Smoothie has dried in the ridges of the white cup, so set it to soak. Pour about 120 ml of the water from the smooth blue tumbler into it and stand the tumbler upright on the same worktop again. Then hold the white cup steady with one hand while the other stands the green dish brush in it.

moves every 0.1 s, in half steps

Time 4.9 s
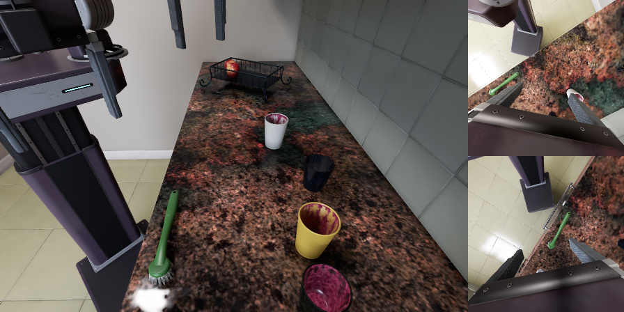C538 R443543319500600500570500572110e384454332 L481531398500600500570500572110e421442407

R498498499 L496498498
R498504499 L496504498
R496518500e500518500 L497518501e500518500
R496536500e498536499 L497534501e500536500
R498546499e500544500 L498544499e500544500
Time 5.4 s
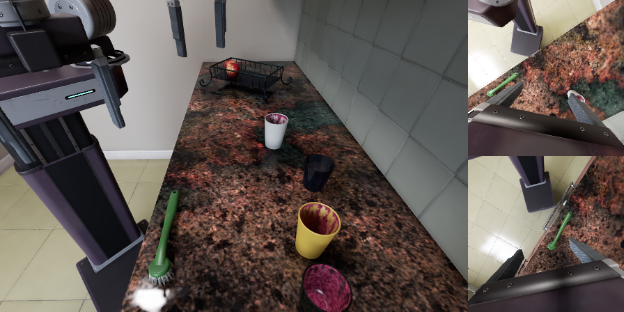C538 R443547319500600500570500572110e384457332 L481536398500600500570500572110e422446407

R498548499e503544499 L498548499e503542499
R496544498e500542500 L496544498e500542500
R498534499e497540501 L496534498e496542500
R498520499e496532500 L498520499e496534500
L497506501
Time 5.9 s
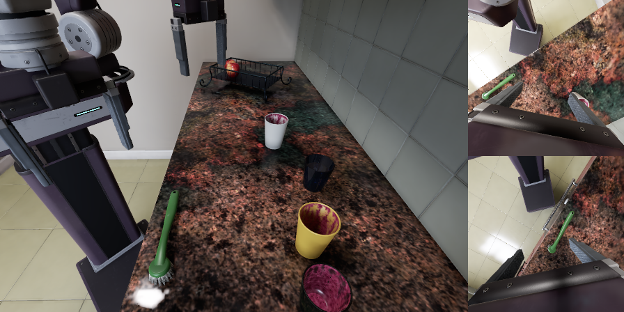C538 R443558318500600500570500572110e384468332 L481546398500600500570500572110e421457407

R496498500 L496498500
hold
hold
hold
L496508498497500497500
L494520498494500493500
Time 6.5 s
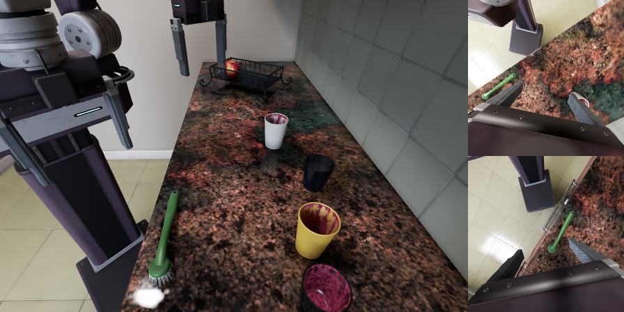C538 R443558318500600500570500572110e384469332 L481547398501600499570500572110e421457407

L498536495489500489500
L506552490485502485500
L517566485482502482500
L529572482480502481500
L540568482480500481500
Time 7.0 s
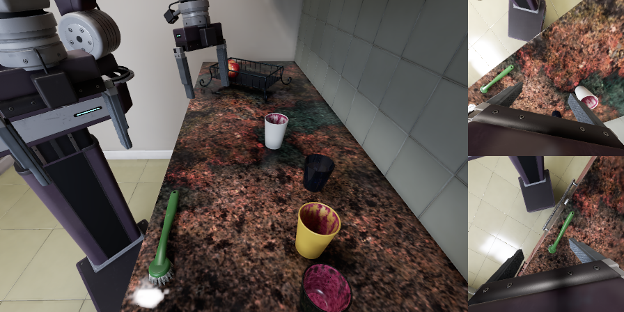C538 R443558318500600500570500572110e384469332 L484562395514598485571501571110e424457408

L546560482484500482500
L547550485487500484500
L547542485488500486500
L547536485488500486500
L547534485490502487500
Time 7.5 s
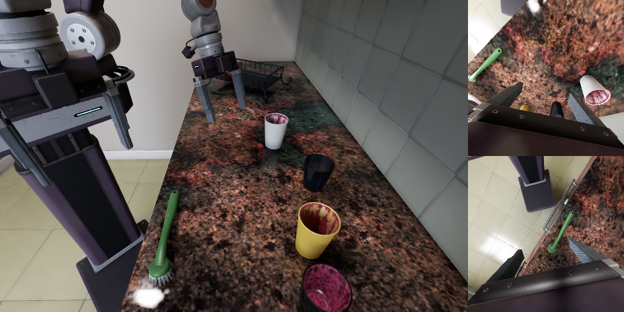C538 R443558318500600500570500572110e384468332 L498576391526593473571501571110e440463409

L553532483489502489500
L560534480488500488500
L571536475486500486500
L581536473487500484500
L588536472485502483500
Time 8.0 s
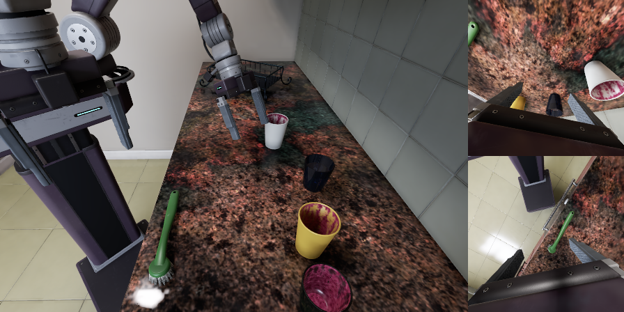C538 R443558319500600500570500572110e384468332 L515587386535586464571501570110e457474410

L591534469485502485500
L596532468485500485500
L596528468485500483500
L587522469487500484500
L572516472488500486500
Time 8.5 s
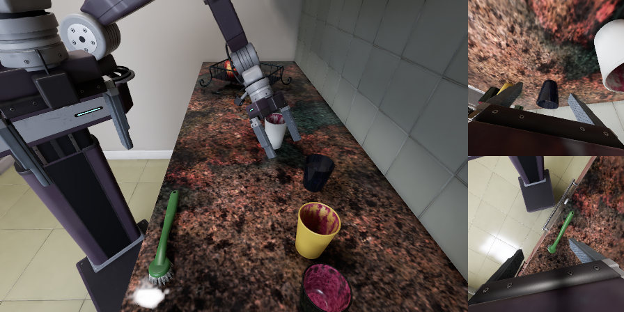C538 R443558318500600500570500572110e384468332 L540597378544577453572500569110e472492410

L552510480491500490500
L534504486494500493500
L516498492
hold
L498496499499500497500
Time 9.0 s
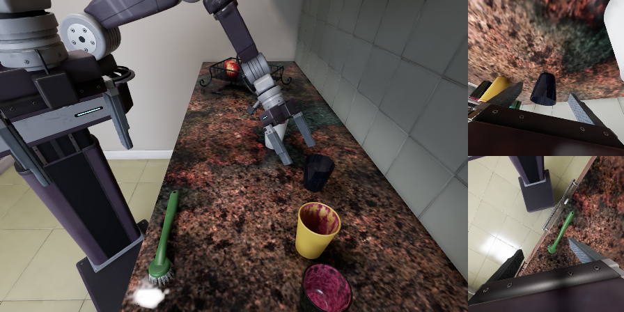C538 R443558318500600500570500572110e384468332 L548599376548573450572500569110e476499409

L498496499
hold
hold
hold
L496496500
L496494500
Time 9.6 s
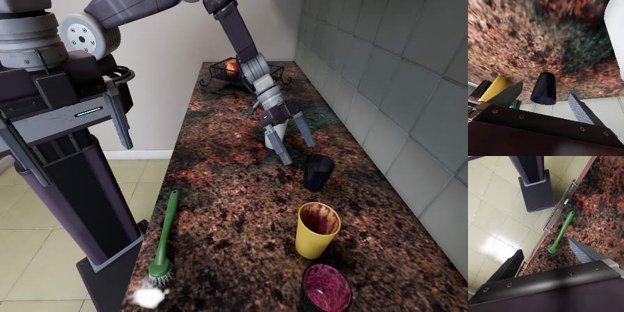C538 R443558318500600500570500572110e384468332 L548599376548572450572500569110e476499409

hold
hold
hold
L503506493
L508516486
L517530475
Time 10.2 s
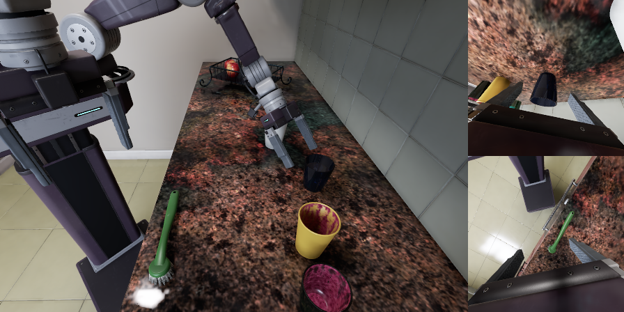C538 R443558318500600500570500572110e384468332 L550601374548572450572500569110e476501408

L526540468
L529546467
L528542468
L522532474
L514524482
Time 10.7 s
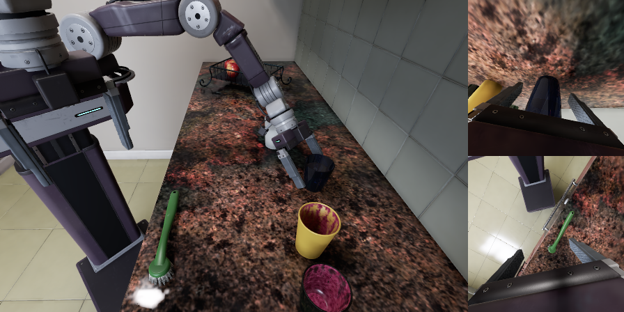C538 R443558318500600500570500572110e384468332 L557612366548572450572500569110e480516403

L507514488
L503508493
L502502496
hold
hold
L496496500500500500460
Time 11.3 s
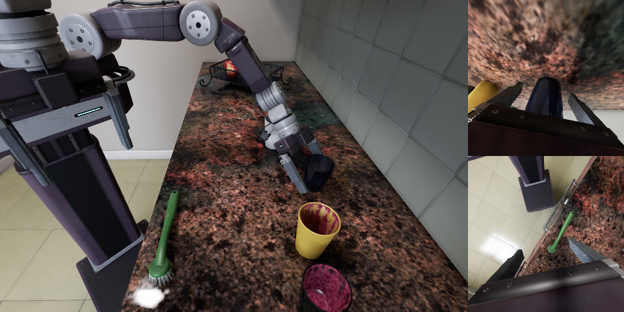C538 R443558318500600500570500572110e384468332 L559615364548572450572500569110e481520402

L496496500500500500460
L497498501500500500460
L497498501500500500460
L496498500500500500460
L496496498500500500490
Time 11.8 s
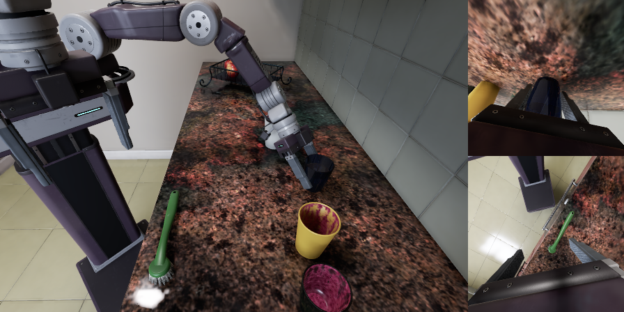C538 R443558318500600500570500572110e384468332 L559614364548572450572500569067e481520402

L496496498500500500490
L498490499501500498490
L497482501
L496468500
L496458500
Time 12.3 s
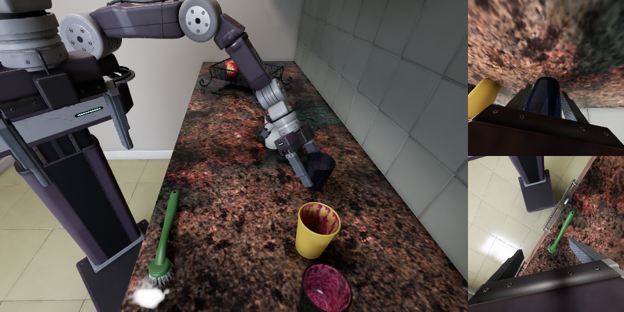C538 R443558318500600500570500572110e384468332 L559613364548572450572499569067e480517402

L496454500
L496456500
L498464499
L498476499
hold
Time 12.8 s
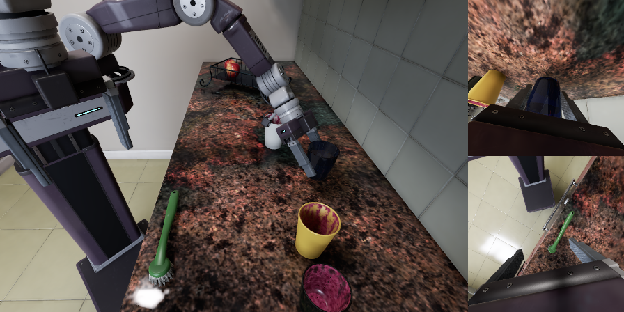C538 R443558318500600500570500572110e384468332 L559602364548572450572499569067e479510402

L496492500498500499500
L496494500
hold
hold
L491494507499498502500
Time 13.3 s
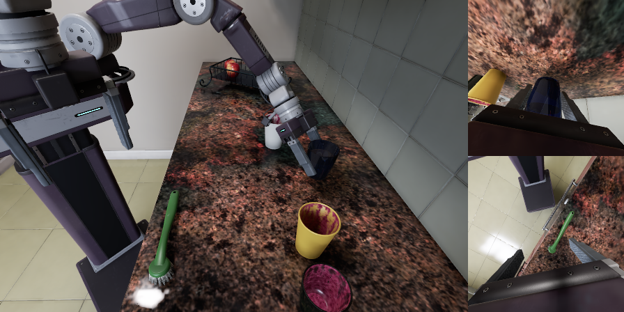C538 R443558318500600500570500572110e384468332 L559602364548572450572500569067e479509402

L484490513498494504500
L471484523496490505500
L460480533492488508500
L447474545492484510500
L436468554491480511500
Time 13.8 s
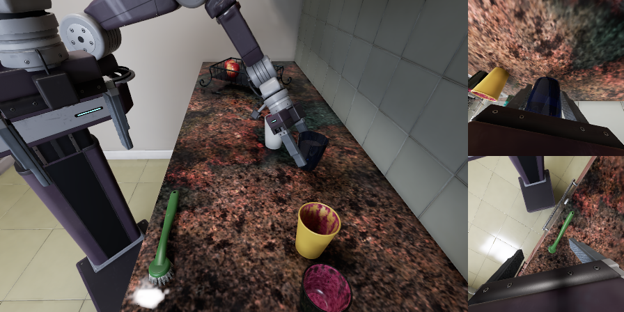C538 R443558318500600500570500572110e384468332 L551598371549572451564507576067e476500406

L431466556490480513500
L430466558489478515500
L432468560489478517500
L434470559487476516500
L439476557488476514500
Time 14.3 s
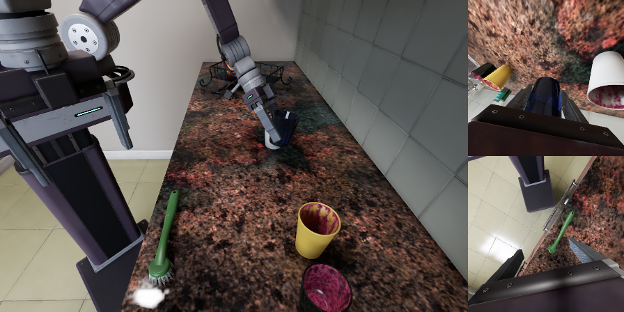C538 R443558318500600500570500572110e384468332 L533590387550574454545523586067e467484415

L447482554489476515500
L460488544490480513500
L473494534491482511500
L484498524494488508500
L490498513496492505500
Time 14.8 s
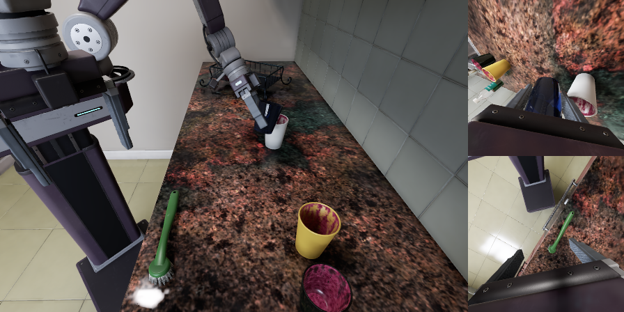C538 R443558318500600500570500572110e384469332 L524588398550575457526535590067e462480421

L495498507
hold
hold
hold
hold
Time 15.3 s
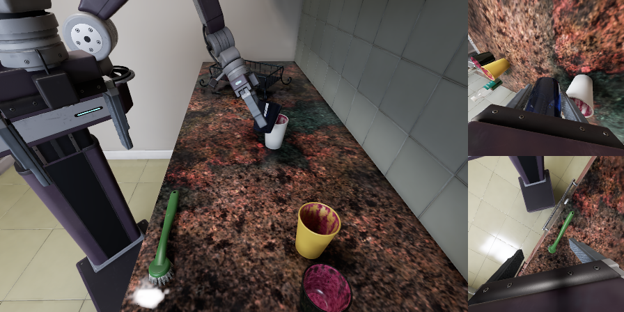C538 R443558318500600500570500572110e384468332 L524588399550575457524536590067e461480421

hold
hold
hold
hold
L496494500497500503500
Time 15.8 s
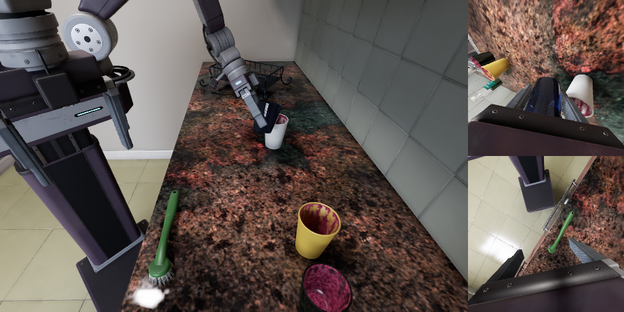C538 R443558318500600500570500572110e384468332 L524588399550575457524536590067e461480421

L497494501493500506500
L498492499485500509500
L498490499479500515500
L497494501474500520500
L496500500472500521500
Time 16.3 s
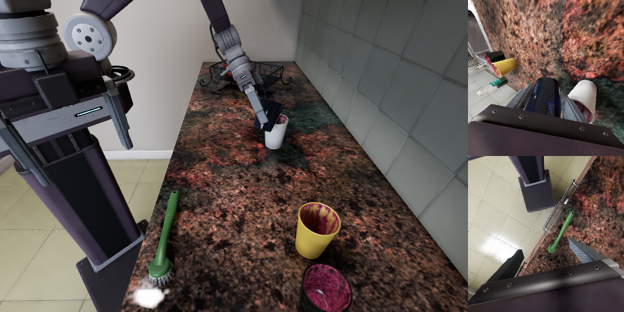C538 R443558318500600500570500572110e384468332 L524587399541573445519552584067e463483425

L494510498472500521500
L493514495472500521500
L492510492473498519500
L492506494476498516500
L493498497481500514500
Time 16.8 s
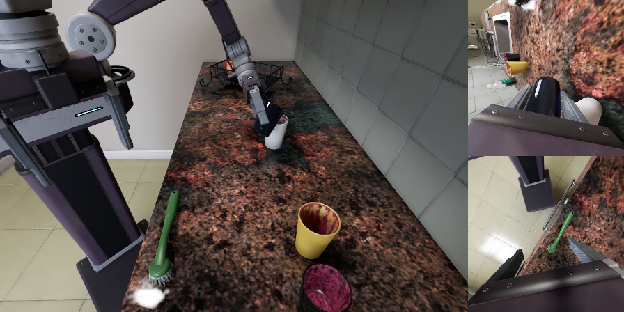C538 R443558318500600500570500572110e384468332 L523590397528563428507574567067e469495433

L494492498485500511500
L496490498487500510500
L496490498488500508500
L496490498488500508500
L496490498488500508500
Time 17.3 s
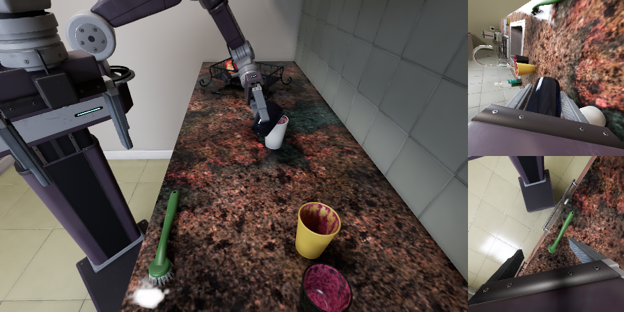C538 R443558318500600500570500572110e384468332 L523588397522556420499582557067e471501435

L496490498488500508500
L497490501488500508500
L497492501488500508500
L496490500488500508500
L498490499487498510500
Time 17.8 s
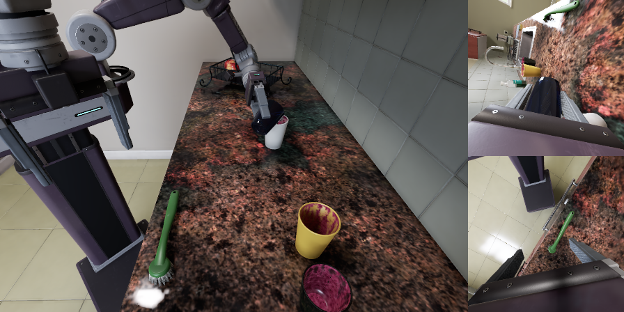C538 R443558318500600500570500572110e384468332 L523587397518548414493588548067e472506437

L497490501487498510500
L497490501489500506500
L497492501491500505500
L498498499500500500500
L496504498510500491500
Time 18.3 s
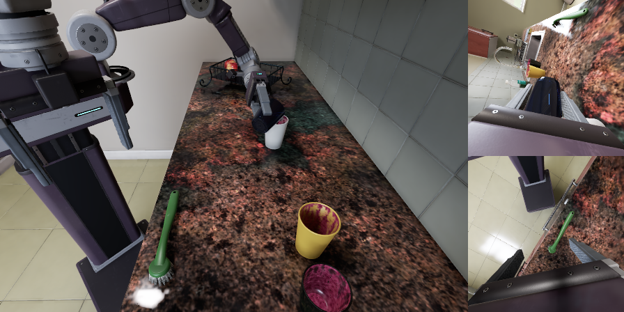C538 R443558319500600500570500572110e384468332 L523585397515543411487590541067e472510439

L494508498520500484500
L496512498526500480500
L498512499529500477500
L499512502531500478500
L498506504531500478500
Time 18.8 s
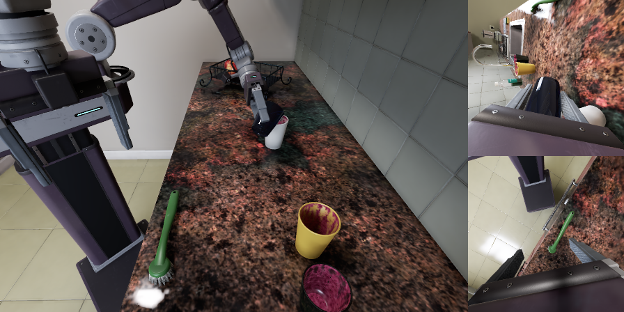C538 R443558318500600500570500572110e384468332 L523589397525559423502579561067e470499434

L500500506531502478500
L500490506529502477500
L498484504528500479500
L488488497526502480500
L476498490520504482500
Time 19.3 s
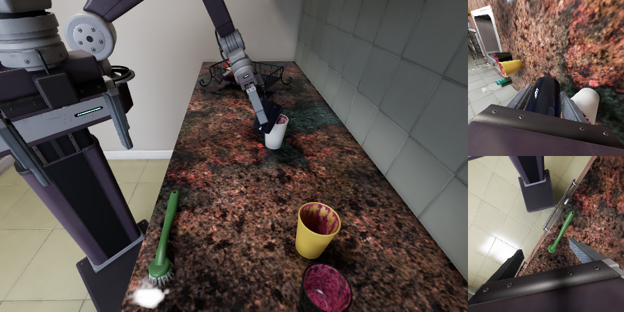C538 R443558318500600500570500572110e384468332 L523588398537571440517558580067e465486427

L471510477518508484500
L473520467518510484500
L485526457518510482500
L502526449518510482500
L525528441519512480500
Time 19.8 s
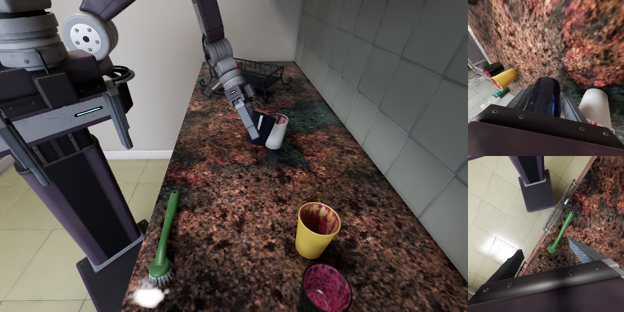C538 R443558319500600500570500572110e384468332 L519593390544574449530542586067e466484418

L543528438522512479500
L560526440519510480500
L571526445517510481500
L577524450517508481500
L583522457516508483500
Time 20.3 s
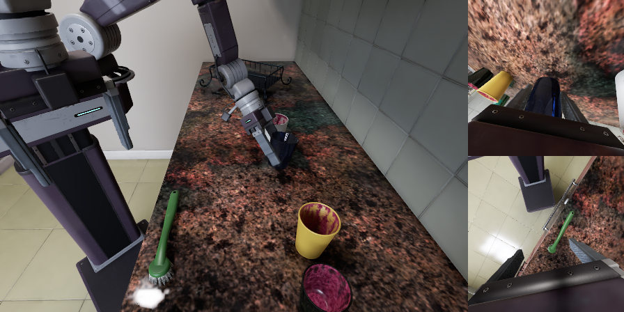C538 R443558318500600500570500572110e384468332 L534602374551575457544520587067e473494404

L585522462514508482500
L586524466513506484500
L575524475510504487500
L560522482509504489500
L537520489
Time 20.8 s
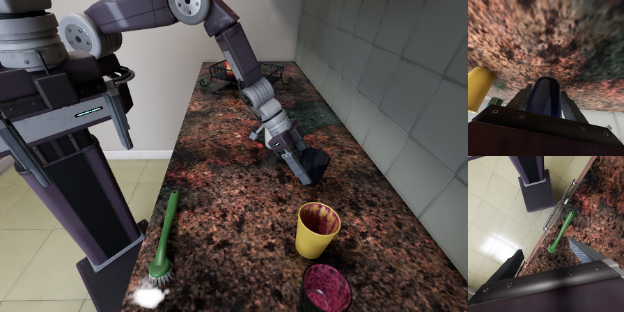C538 R443558318500600500570500572110e384468332 L556610365558573463552502586067e478510397

L517518496502500496500
L506512502
L501506503
hold
hold
